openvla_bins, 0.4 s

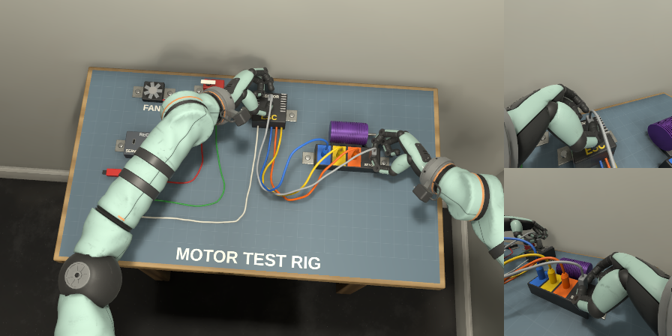R 220 -26 1006, -74 14 66, 2 -97 22, 4, tips 19 26 91, 16 48 92, 5 38 53. L 39 -130 1010, 74 24 63, -7 95 -29, 11, tips 15 -23 90, 14 -56 92, 5 -37 62. Base. Camera 979, -1 -31 -95

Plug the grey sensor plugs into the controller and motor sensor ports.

128 128 128 128 128 128 0 128 128 128 128 128 128 128 128 128 129 126 121 128 128 128 36 128 128 128 128 128 128 128 128 128 128 128 128
